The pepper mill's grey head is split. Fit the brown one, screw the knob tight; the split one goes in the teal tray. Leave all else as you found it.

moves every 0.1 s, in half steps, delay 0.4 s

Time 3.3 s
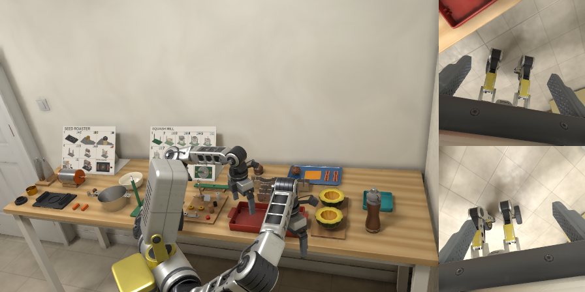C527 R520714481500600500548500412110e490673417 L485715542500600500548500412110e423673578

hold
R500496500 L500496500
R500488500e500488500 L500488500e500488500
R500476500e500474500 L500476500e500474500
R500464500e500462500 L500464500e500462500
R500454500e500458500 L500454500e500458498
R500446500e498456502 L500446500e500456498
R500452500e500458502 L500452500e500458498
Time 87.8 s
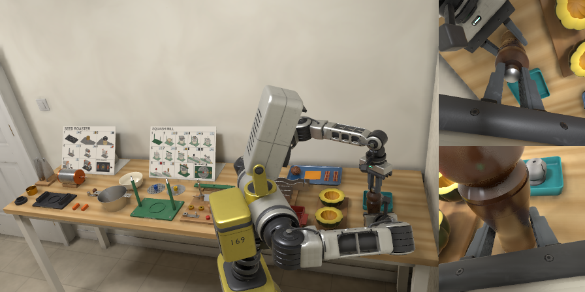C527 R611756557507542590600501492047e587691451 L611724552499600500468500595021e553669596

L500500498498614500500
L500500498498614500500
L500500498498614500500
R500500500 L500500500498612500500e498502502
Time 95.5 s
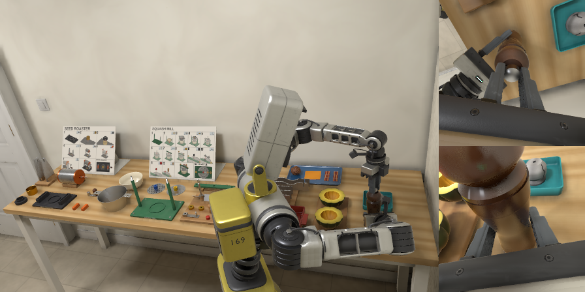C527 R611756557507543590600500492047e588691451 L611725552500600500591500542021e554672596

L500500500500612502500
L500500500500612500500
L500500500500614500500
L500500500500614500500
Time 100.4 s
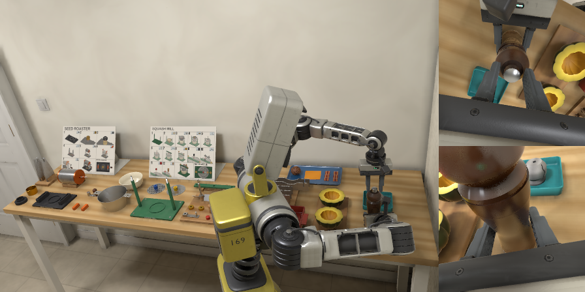C527 R611756557507542590600500492047e588691451 L611725552500600499402500519034e553667595

L500500500500546500500
L500500500500588500500
L500500500500608500500
L500500500500612500500
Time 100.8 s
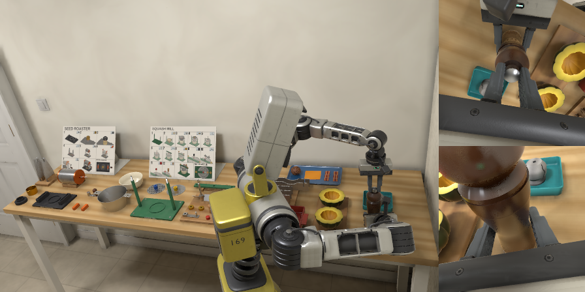C527 R611756557507542590600500492047e588691451 L611725552500600499402500520021e553667595

L500500500500612500500
L500500500498612500500
L500500500498612500500
L500500500498612498500
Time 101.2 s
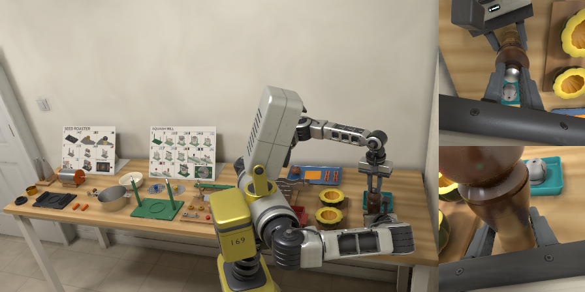C527 R611756557507542590600500492047e588691451 L611725552499600500433500574021e553669596

L500500500498612498500
L500500500498612500500e500498500
L500500500498612500500
L500500498498612500500
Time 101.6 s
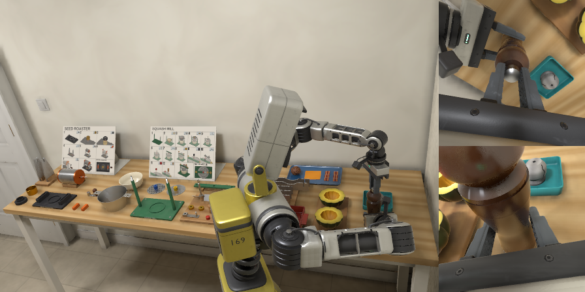C527 R611756557507542590600500492047e588691451 L611725552499600500509500600021e553671596

L500500498498612500500
L500500498498612500500
L500500500498612500500
L500500500498612500500
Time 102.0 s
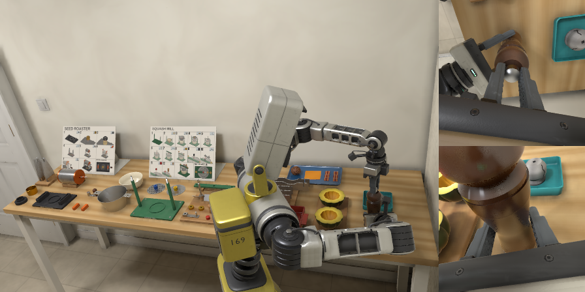C527 R611756557507543590600500492047e588691451 L611725553500600500579500561021e553671596

L500500500498612500500
L500500500500612500500
L500500500500614500500
L498500500500606500500
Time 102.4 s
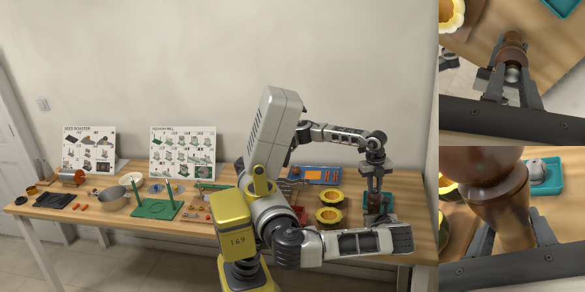C527 R611756557507542590600500492047e588691451 L611725552500600500599500483021e554673596

L498500500500568500500
L500500500500528500500
L500500500
hold
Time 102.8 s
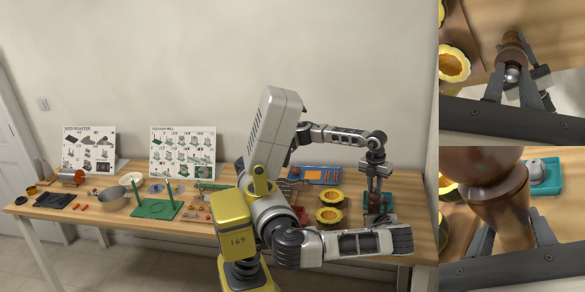C527 R611756557508542590600500491047e587692450 L611725552500600499556500417020e554675596

hold
hold
L500500500500540500500
L500500500500576500500e502496498
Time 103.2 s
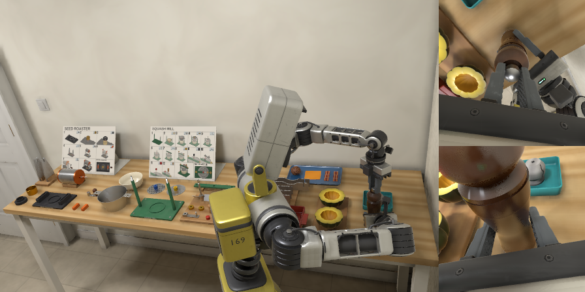C527 R611756557508542590600500491047e587692450 L611725552500600500539500408020e554675596

L500500500500592500500
L500500500500588500500
L500500500500556500500
hold
L500500500500504500500
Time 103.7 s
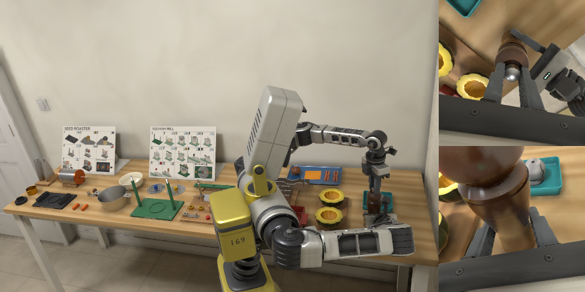C527 R611756557508542590600500491047e587692450 L611725552500600500505500400021e554674596

hold
hold
R498500500500498500538 L500500500500502500530
hold
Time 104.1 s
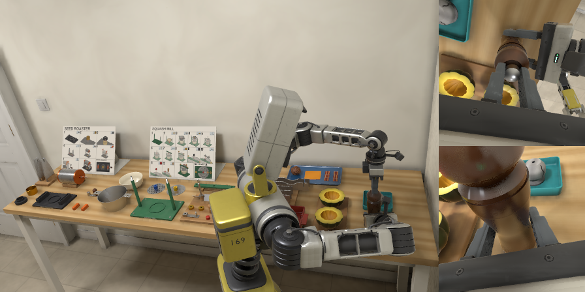C527 R611756557508542590600500492047e588692451 L611725552499600500473500404020e554675596

hold
hold
R501496496 L500496500
R499476474 L500468500
R496454450 L500436500
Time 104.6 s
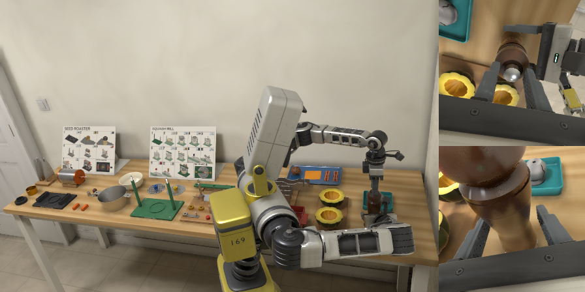C527 R611756557507542590600500492085e588691451 L611725552499600500472500404050e554675596

R496440436 L500418498
R495436432 L500416500
R495438432 L500422500
R495438434 L500434500
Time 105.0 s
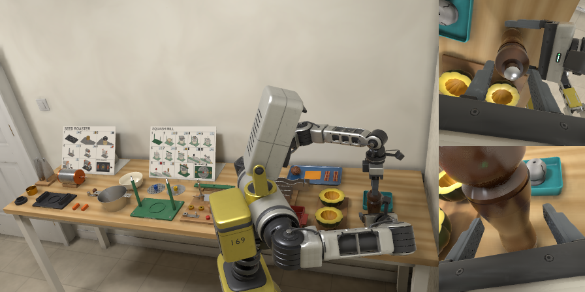C527 R611752553507542590600500492085e588687444 L611720553499600500472500404050e554672596

R496442440 L500460500
R496450448
R498472470
R500492490
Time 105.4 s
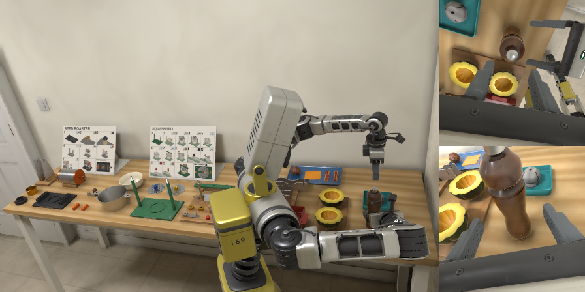C527 R609739538507542590600500492085e586674430 L611703552499600500472500404050e554664593

hold
hold
R500500500
hold
